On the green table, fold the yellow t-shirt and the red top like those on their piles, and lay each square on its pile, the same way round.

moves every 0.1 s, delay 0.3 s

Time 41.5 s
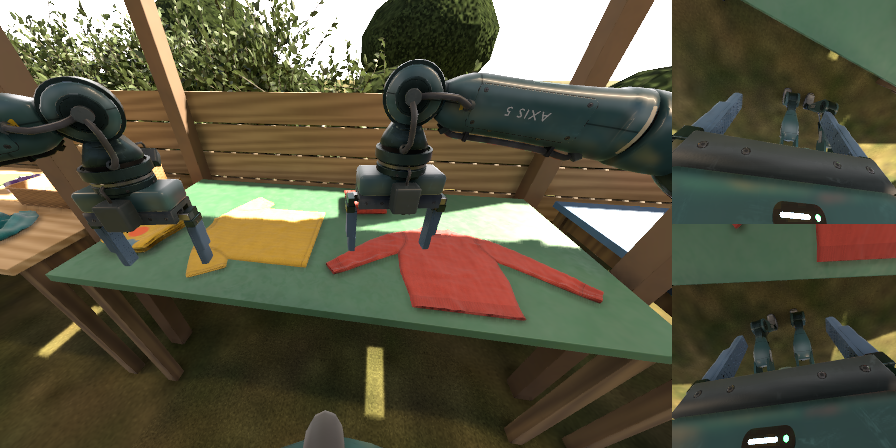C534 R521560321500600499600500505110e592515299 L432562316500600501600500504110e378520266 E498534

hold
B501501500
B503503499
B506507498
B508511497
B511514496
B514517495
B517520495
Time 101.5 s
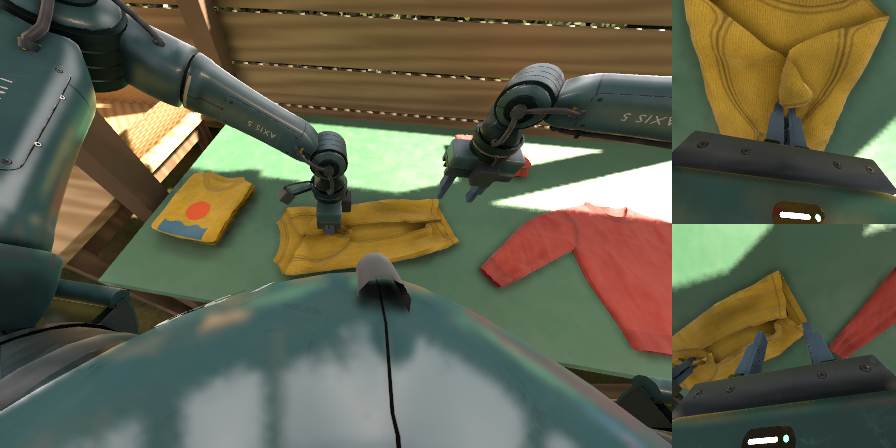C554 R563591332501600510599500485050e617522276 L496613327500600500500500600003e435516320 E509554

L500496494506500499500e498498499
L500497493507500500500e496501500
L500497493507500500500e499500500
L500499493508500500500e505495499
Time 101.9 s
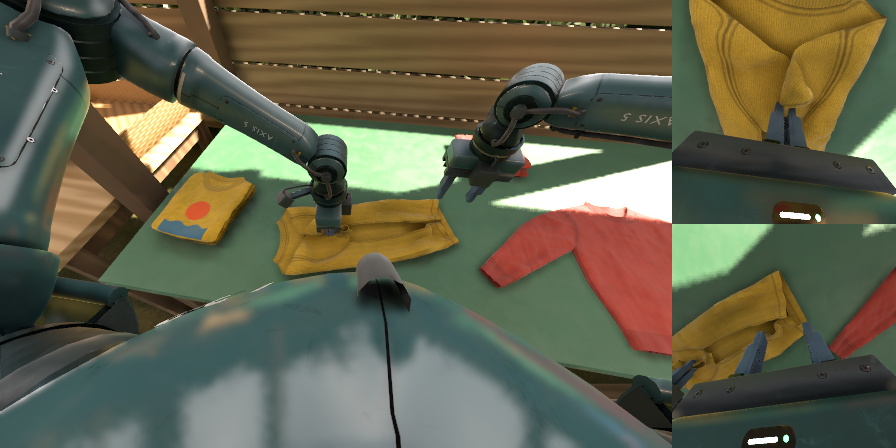C554 R563591332501600510599501485050e617522276 L496612325500600507501493600003e435514319 E509554

L500500493509500500500
L500501492509500500500
L500501493508500500500
L499502494507500500500
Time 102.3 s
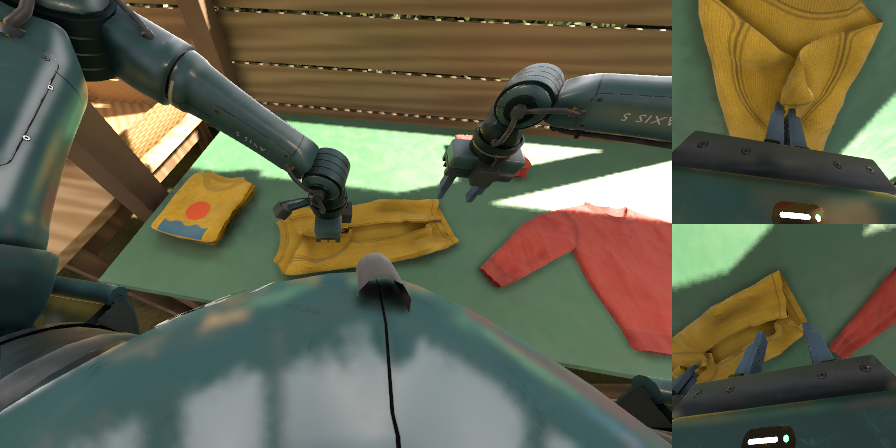C554 R563591332501600510599500485050e617522276 L496611322500598519501481598003e436513319 E509554

L499502495506500500500
L500502496505500500500
L500502496504500500510
L499502496503500500506
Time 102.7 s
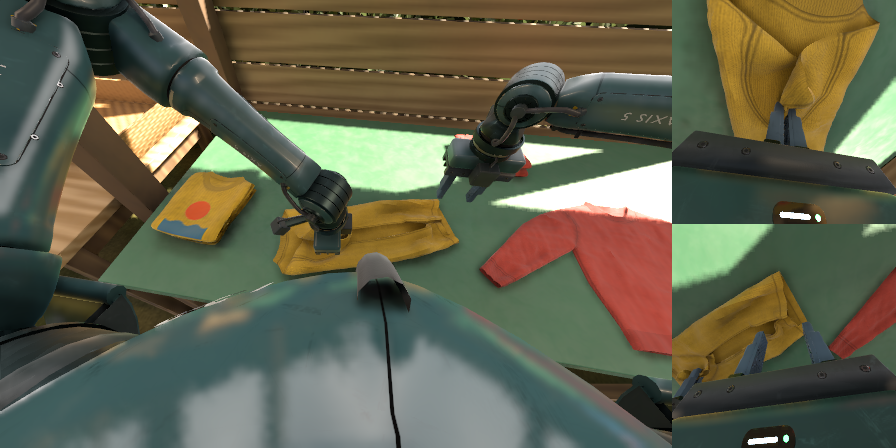C554 R563590332501600510599500485050e617521276 L496611319500595530500470595003e440512319 E509554

L499501495501500500513
L500499494
L500498493500500500517
L499498492499500500500
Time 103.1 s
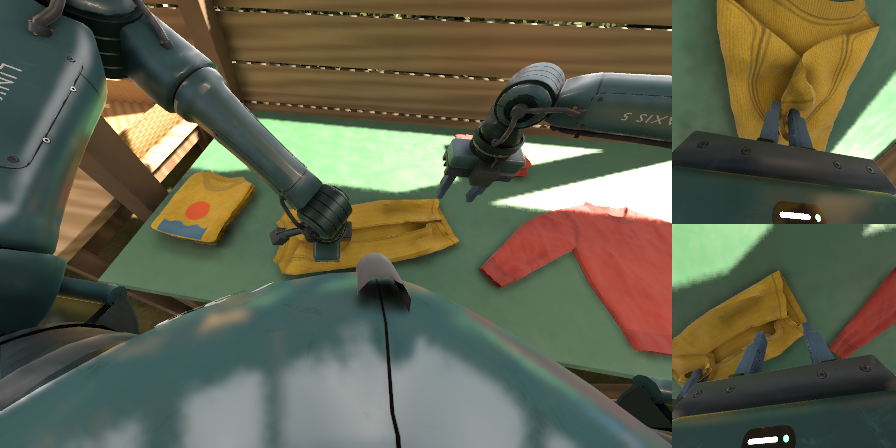C554 R563590332501600510599500485050e617521276 L495612317500594534500466594010e442513319 E509554

L499498491497500500503
L499498491496500500500e499496499
L499499491496500500503
L499499491496500500500
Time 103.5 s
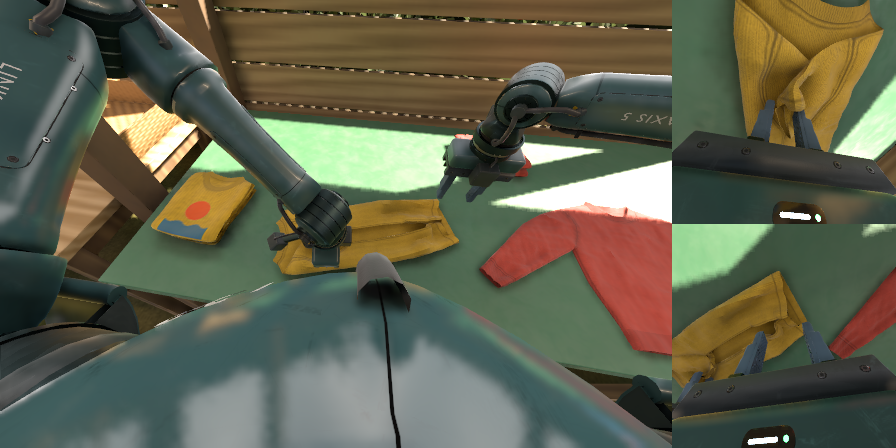C554 R563591332501600510599500485050e617521276 L495611314500595532500468595030e442513319 E509554

L499499492496500500500
L499498494497500500500
L499497495497500500504
L497492497496500500500
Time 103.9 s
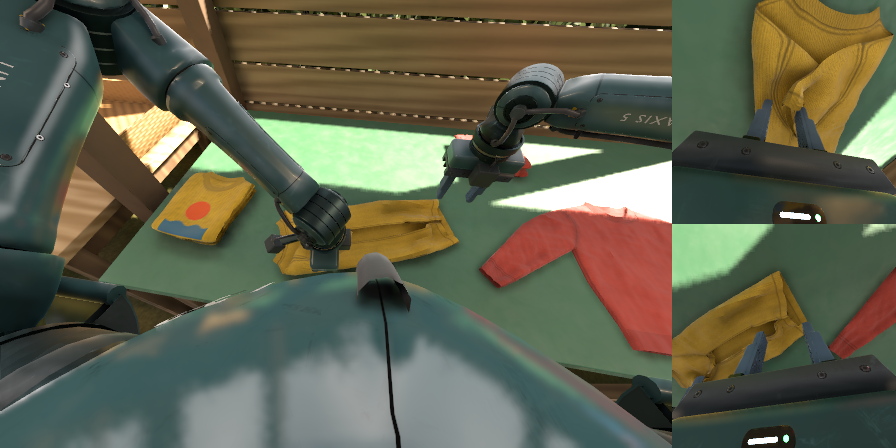C554 R563591332501600510599500485050e617522276 L495611310500596527500473596033e441512319 E509554

L496486500494500500500
L494482502492500500500
L493481502492501500503
L492482502493503501500
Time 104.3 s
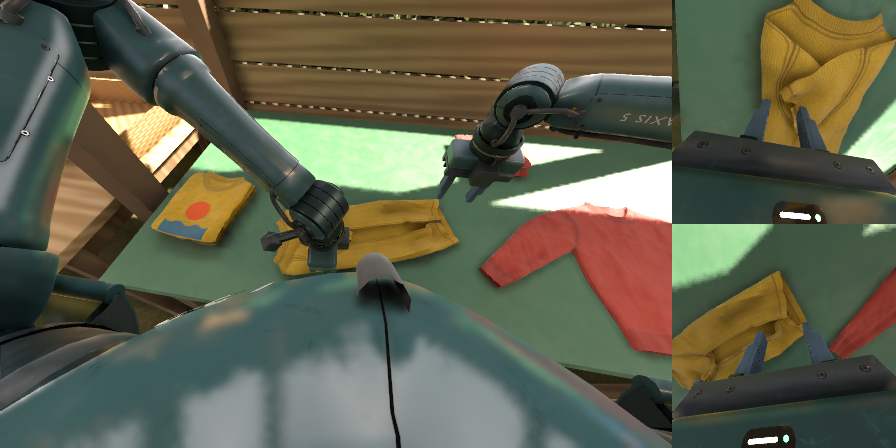C554 R563591332501600510599500485050e617522276 L494607309500598521500479598037e437509318 E509554

L491482502494506501500
L490481503496510501500
L487480504498513501504e478490489
L486479506498514500500e476490487
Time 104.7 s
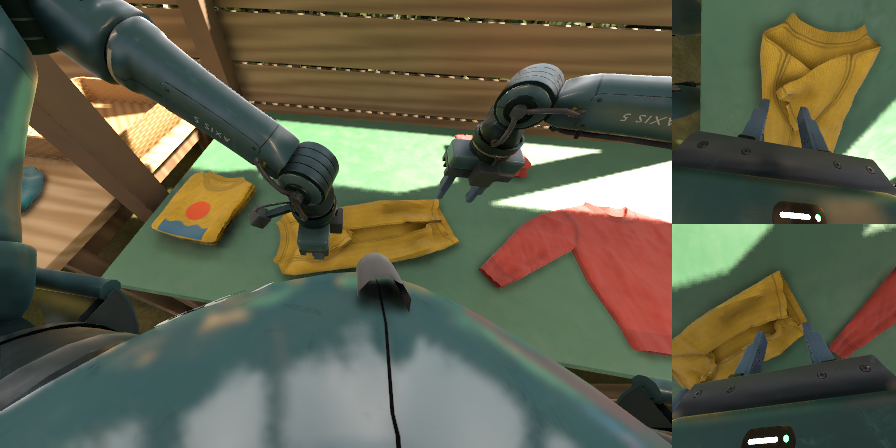C554 R563591332501600510599501485050e617522276 L490599309500600510505490599040e427506315 E509554

L485479508498515501500
L484480510498515501500
L484482511498515501503
L484484512498515501500
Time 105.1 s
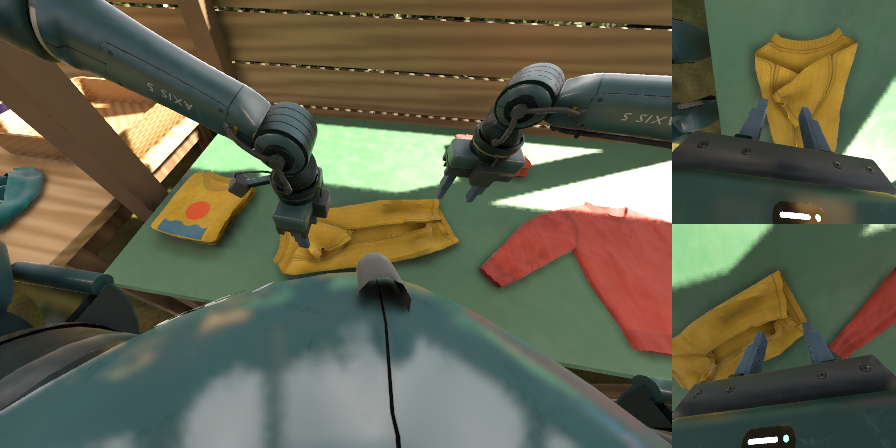C554 R563591332501600510599501485050e617522276 L483589312501600506529494595044e417502309 E509554

L484486513498515501500
L485488513498513501500
L485490512498512501500
L487493511499511501500
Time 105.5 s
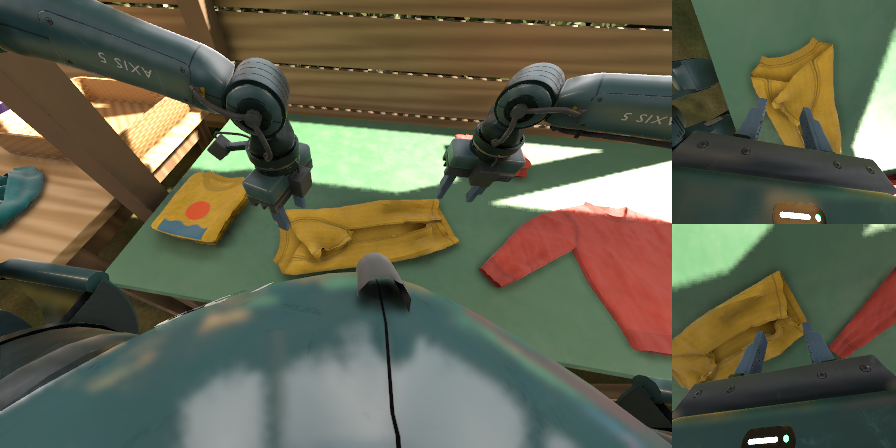C554 R563591332501600510599501485050e617522276 L476582318501600503549497587047e407503305 E509554

L488495511499509500503
L489496510499508500500
L490497508499507501500
L494498505500504501500
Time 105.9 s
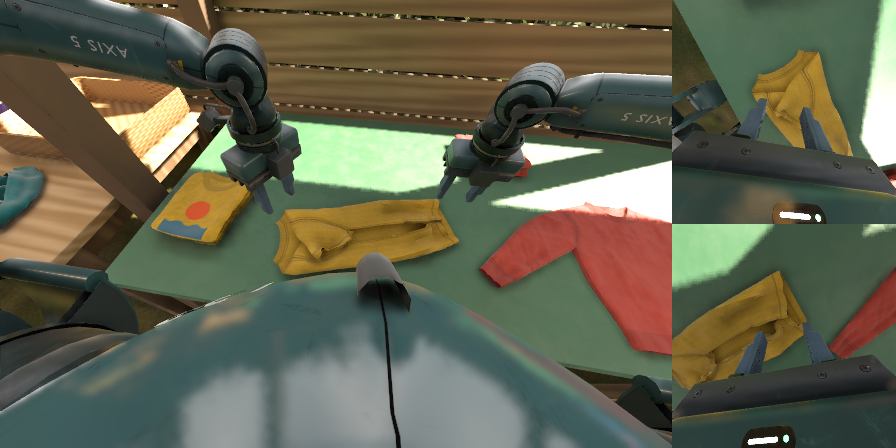C554 R563591332501600510599501485050e617522276 L471579322501600501561499579050e401505302 E509554

L498500502500502500500
hold
L500500500
hold
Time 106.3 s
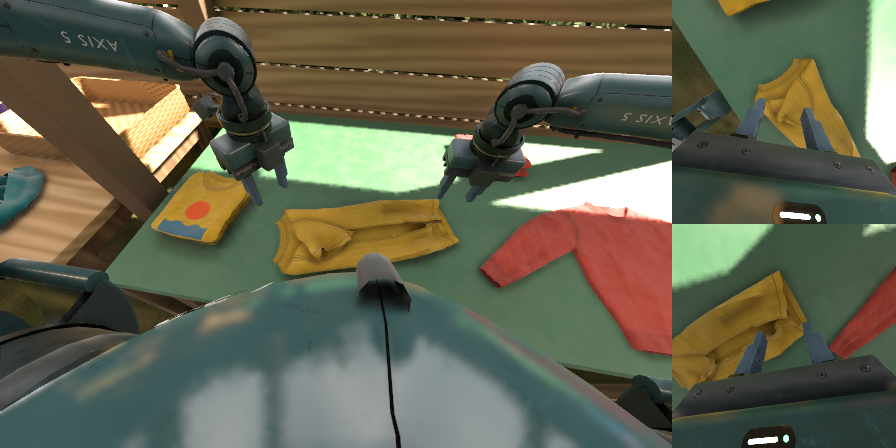C554 R563591332501600510599500485050e617522276 L468578324500600500567500575050e399506301 E509554

hold
R501500501498503501500 L496499500
R502500501497505502500 L492498500500501500500
R502500501496506503500 L489497501500502500500e492499493
R503501501496507504500 L489497501500502500500
R503501500496508504500 L489497501500502500500
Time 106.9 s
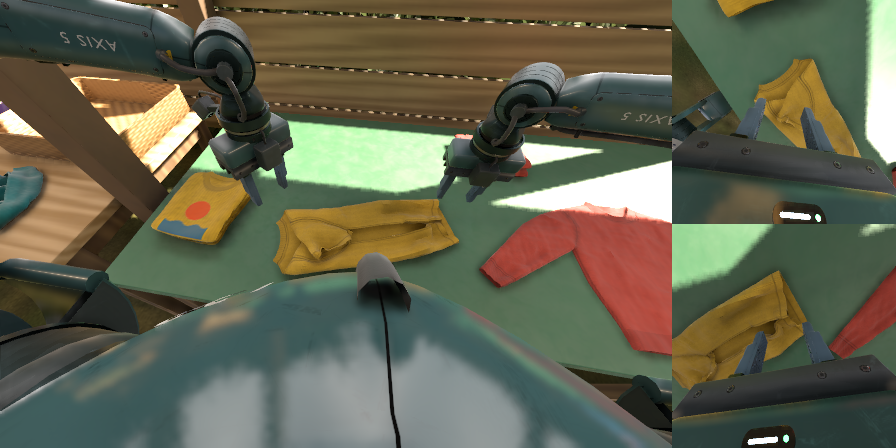C554 R563591332500600508598501482050e616522277 L467578324500600500567500574050e398506300 E509554

R503501501495509504500 L488497501
R502501501495509505500 L486496501500502500500
R502501501495509505500 L485496501
R503501501494510505500 L485495501500502500500
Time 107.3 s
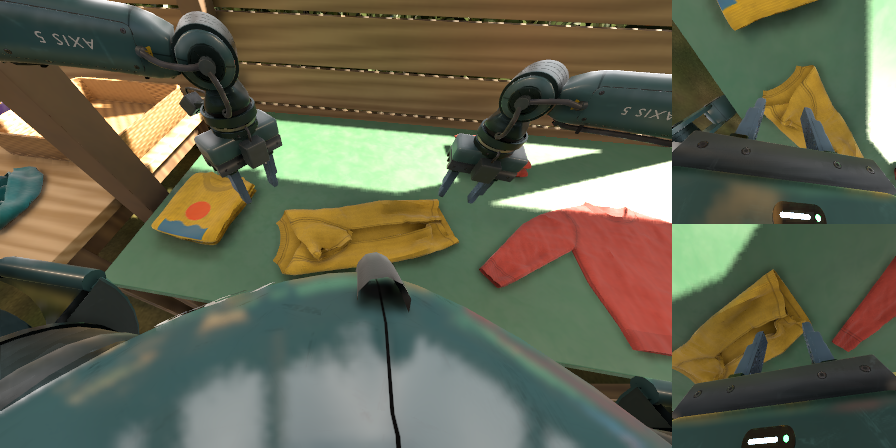C554 R564591333495600501595505469050e617523277 L461577325500600500569500572050e394507297 E509554

R502501501494511505500 L484495501500503500500
R502502501494511506500 L482495501500503501500
R502502500494512506503e501502499 L481495501500503501500
R503503500493512506500 L481495502500503500500
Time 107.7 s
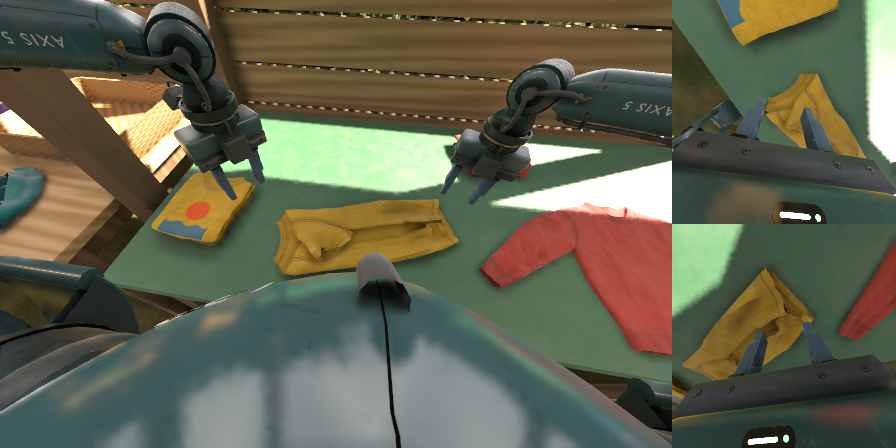C554 R565591333488599495589509456050e617525277 L455575325500600500571500570050e388509292 E509554

R502503501493513506500 L480495502500503500500
R501504501492513507500 L480494502500503500500e489504486
R501505500492514507500 L479494501500503500500
R502505500493514507500 L479494501500503500500
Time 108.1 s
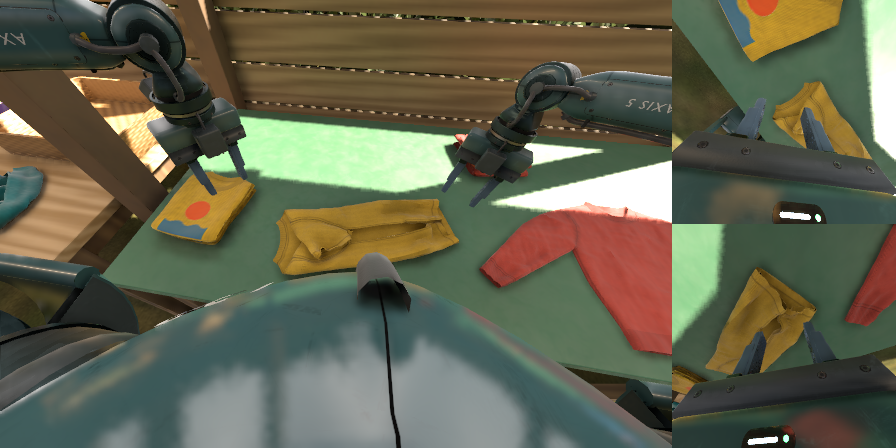C554 R566592333476596487577511437053e618527276 L446572325500600500575500566050e383512286 E509554

R501506500493514507500 L479494501500503501500
R500506500493513507500 L480494502500503501500
R501506500493513507500 L480495502500503500500
R501506501493513506500 L480495501500503500500
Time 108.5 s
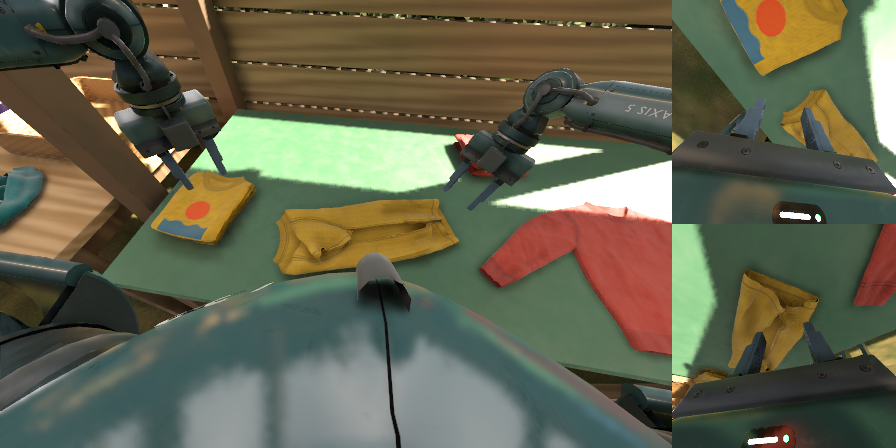C554 R567594333462591483561510421053e619530276 L437569326500600500578500562050e378515280 E509554

R500507500493512506500 L481495501500503500500
R500507500493511506500 L482495502500503500500
R500506500494511506500 L483495502500503500500
R500506500495510505500 L485495501
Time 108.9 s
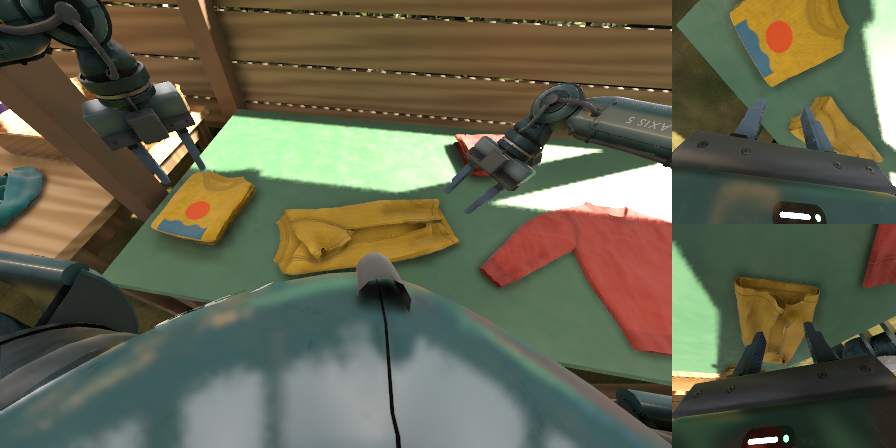C554 R567597334452586482546507411053e620534275 L429567326500600500581500559050e374520275 E509554

R500507500495509505500 L486496501500502501500
R499509500496508505500e502503496 L486497501500502501500
R496511499498507505500 L487497501500502500500
R493515499499507505500 L488497500500502500500
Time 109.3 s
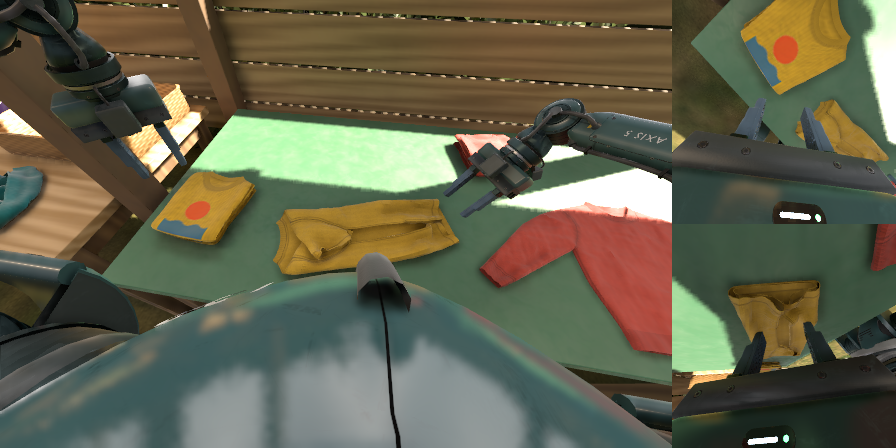C554 R567600334441579483529501404053e620537273 L421565327500600500583500556050e372522272 E509554

R490518499499506506500 L489497500
R489519499499506506500 L490497501500501500500
R490518498499505505500 L491497501499502500500
R494511498 L494498500
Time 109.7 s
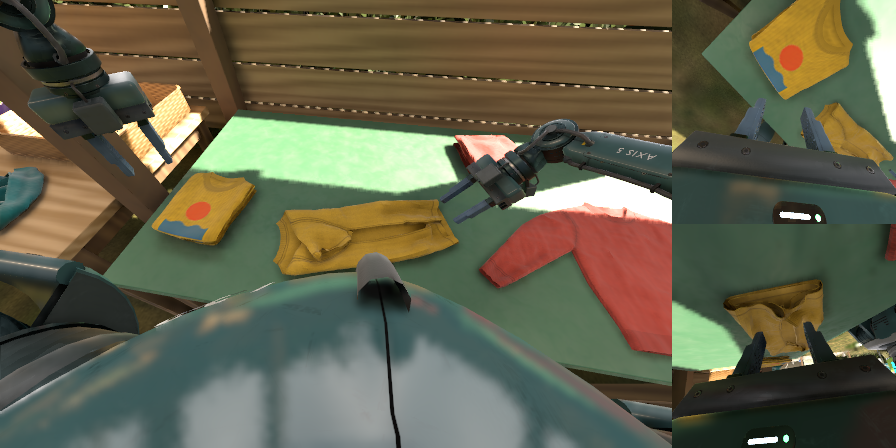C554 R565606333434574487520500402053e621541272 L416564327500600500584500554050e371525269 E509554

hold
L500500500
hold
hold
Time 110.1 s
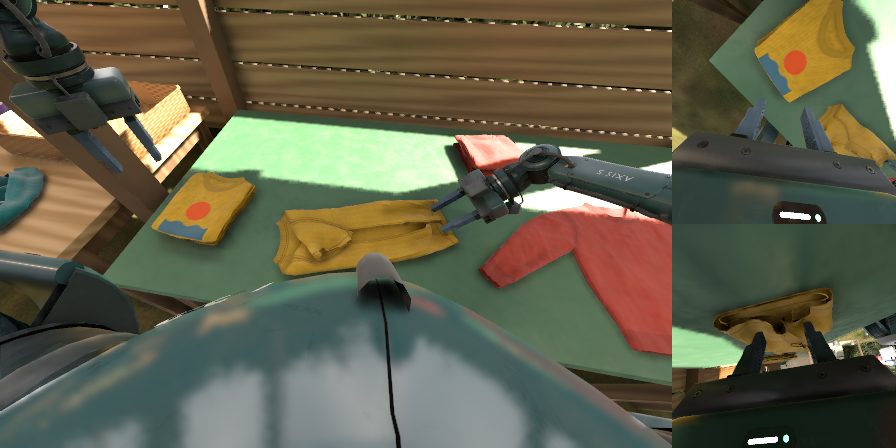C554 R561612333429570490514500401053e621545272 L413563327500600500585500552050e371526268 E509554

hold
R499501500
R499503500500501500500
R498505499
R498506499
R497506499
R497506499
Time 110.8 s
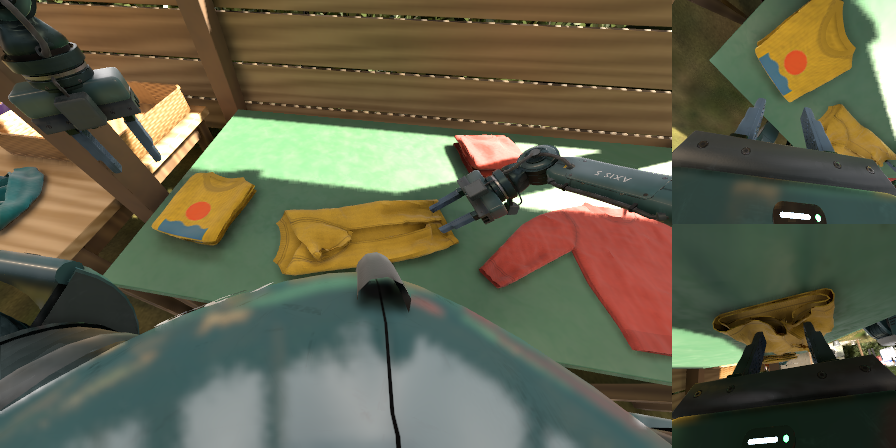C554 R561613333429570490513500401053e621545272 L413563327500600500585500552050e371525269 E509554

R497505499
R498504500
R499503500
R500501500
